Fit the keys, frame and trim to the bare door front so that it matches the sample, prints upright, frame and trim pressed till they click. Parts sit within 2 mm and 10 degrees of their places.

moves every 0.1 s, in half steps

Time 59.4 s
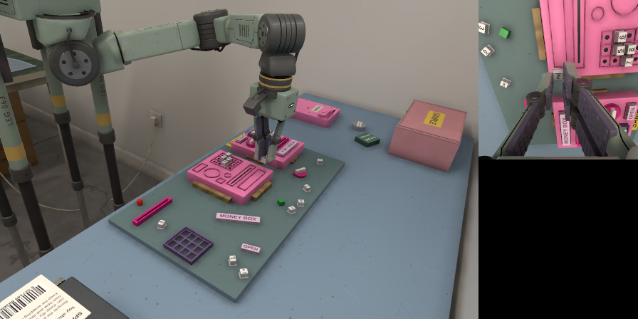C531 R518589412500600500428500570011e483543494

R462500509501604502500e491498521
R462500509500604500500e488484520
R462500509500604500500e489492522
R460500510501606502500e494512519
R463500508501598502500e493506517
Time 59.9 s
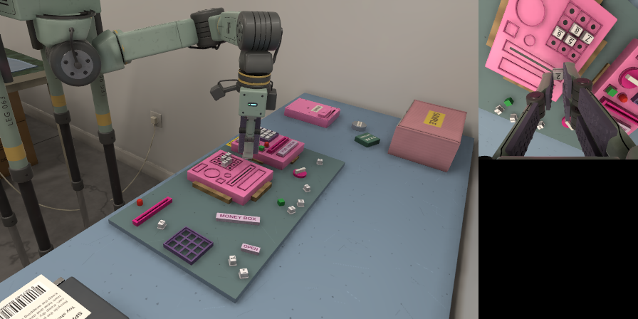C531 R508589414500600500513500599011e481543499

R466502509501590502500e489486517
R474508507500570500500e490486515
R484514504500546500500e497508511
R492520502501524502500e502516504
R496520500e503514501
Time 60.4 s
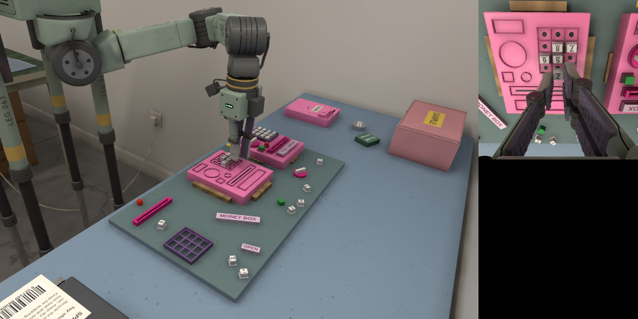C531 R503592416500600500556500583011e479543502

Re501506502
R500504500
hold
hold
R500508500498500501500
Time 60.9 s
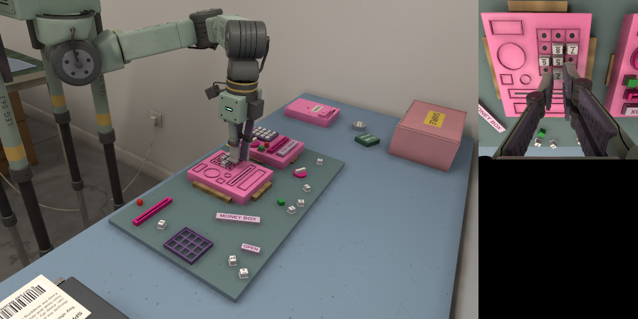C531 R503593416500600500556500583011e480544502

R500512500
R500512500
R500506500
R500504500
hold
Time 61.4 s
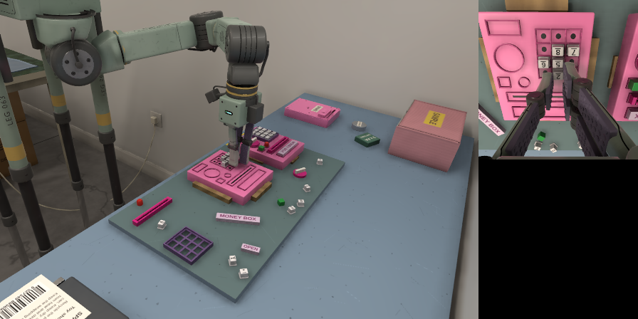C531 R503596416500600500556501583011e480545503

hold
hold
R500500500500500500510
R500500500500500500505
hold
hold
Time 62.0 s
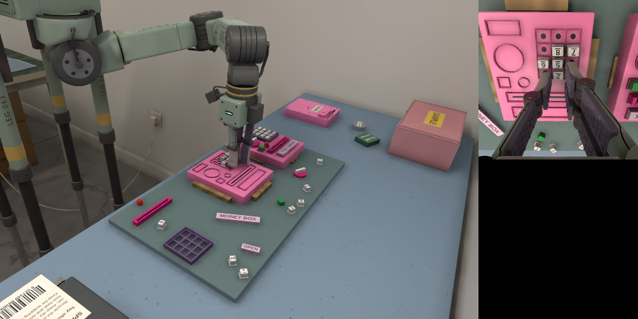C531 R503596416500600500556501583016e480545503

R500494500
R500484500
R510476497500492500503
R529476491500478500500
R557482484500462500500
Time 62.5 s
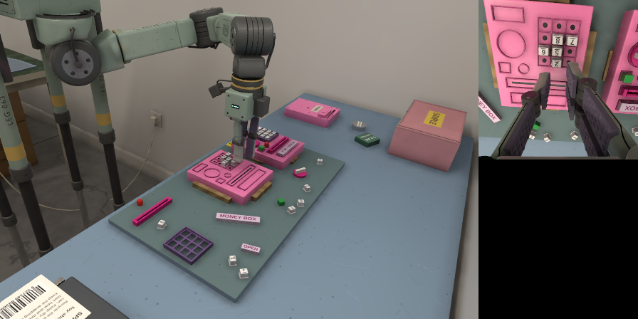C531 R507591415499600500547501588019e480543501

R582492475500444500500
R598498471502432499500
R609500470502424499500
R609500470501424497500
R602500471499428498500
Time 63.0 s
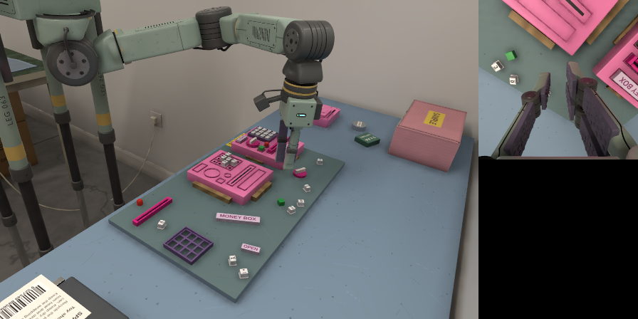C531 R532590407499600500487500599019e486540486

R584502474499440498500
R559504483501458497500
R537502489501474497500
hold
hold
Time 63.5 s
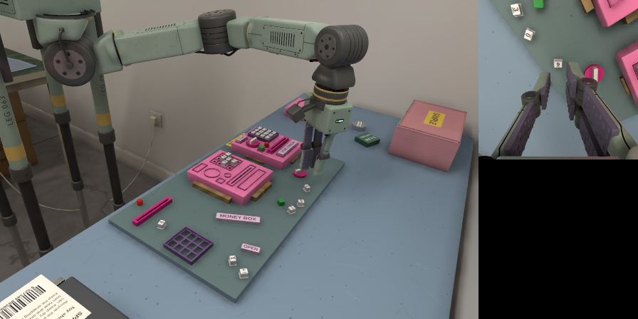C531 R543591404499600500461499592019e488540474

R500500500499500498500
hold
R500514500
R500536500
R500546500500502500500
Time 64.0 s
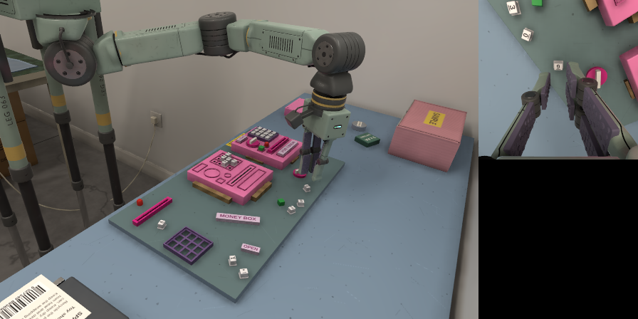C531 R544595404500600500461500592019e488542475

R500542500
R500530500
R500520500
R500512500
R500506500
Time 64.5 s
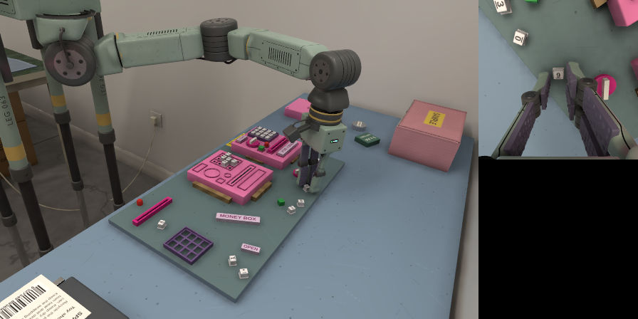C531 R544601404500600500461500592019e489546476

hold
R500500500500500500489
hold
hold
hold
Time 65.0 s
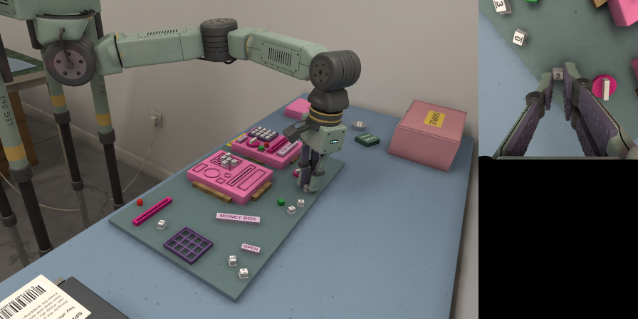C531 R544602404500600500461500592012e489546476

hold
hold
R500500500500500500496
hold
hold
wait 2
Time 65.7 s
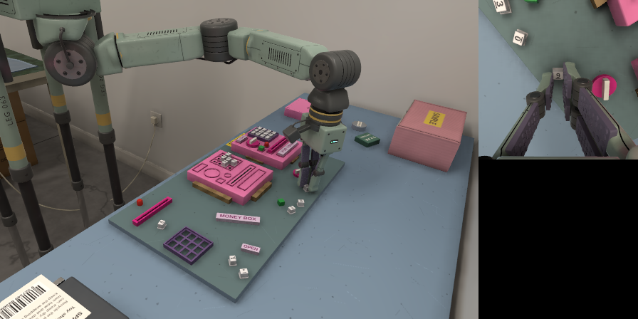C531 R544602404500600500461500592011e489546476

R500488500
R498474501500496500500
R486454503499484498500
R470444507496466497500
R452452512493444495500
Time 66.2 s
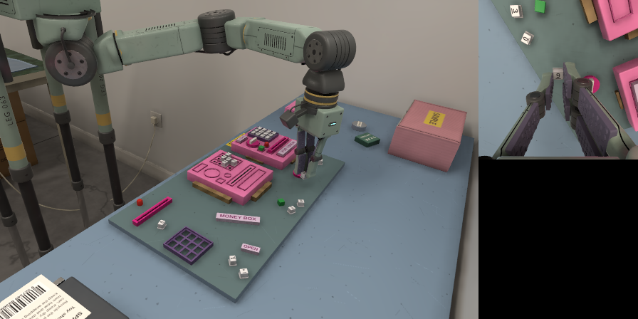C531 R540592405502600498447503585011e488541479

R438468515491426496500
R428484517492414493500
R425494517494412492500
R422500516494410489500
R422502518494408489500
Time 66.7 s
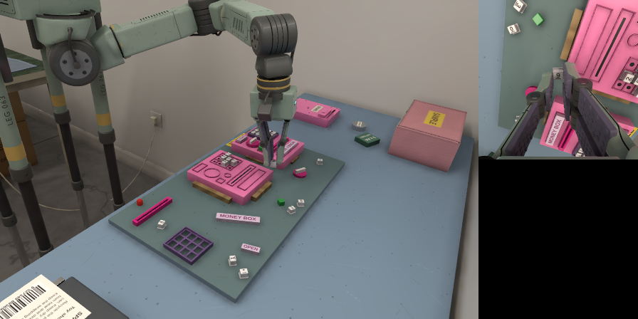C531 R520589409514599497404514523011e480533494

R423502520497410490500e481478524
R424500519502410490500e489486510
R423500518503408489500e497488495
R423498518505408488500e504492487
R426500518506412490500e505486479
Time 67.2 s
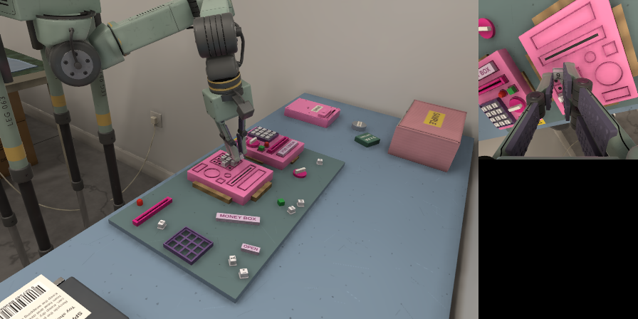C531 R500589414521597513419524447011e477528497

R434502516508422494500
R450508513507440496500
R463514508504458498500
R482520505502478499500
R494522501
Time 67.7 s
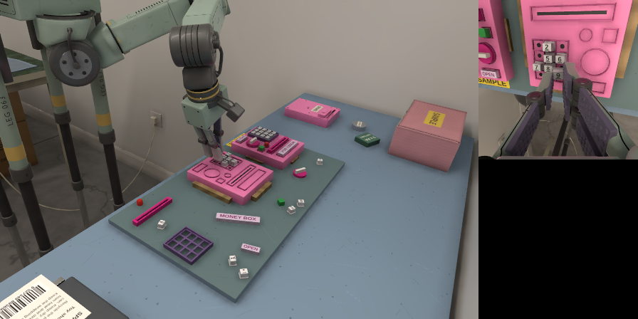C531 R491592417517596524446529421011e478524492

R500514500
R500506500
hold
hold
R500506500
R500510500497500499500
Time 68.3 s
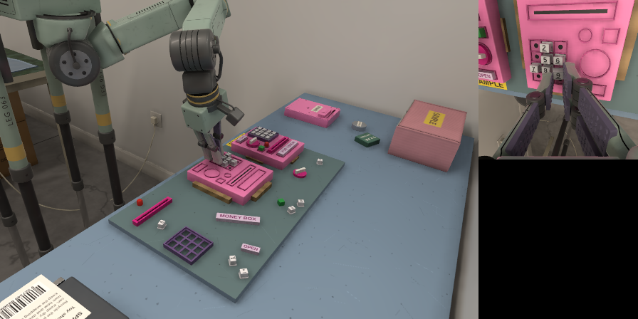C531 R490594417517596524446529421011e478525492

R500510500
R500506500
hold
hold
hold
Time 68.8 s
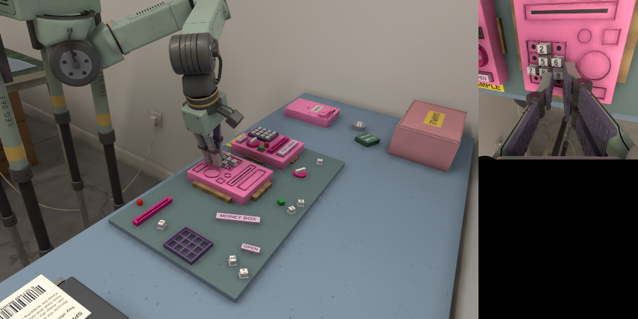C531 R490595417517596523446529421011e478525492

R500500500500500500510
R500500500500500500507
hold
hold
R500492500
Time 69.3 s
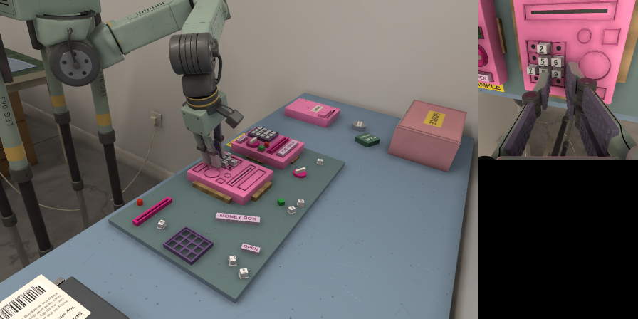C531 R490595417517596523446529421018e478525492

R500478500
R494468488498498501500
R482470466495494503500
R468480435492488506500
R454490407487482509500
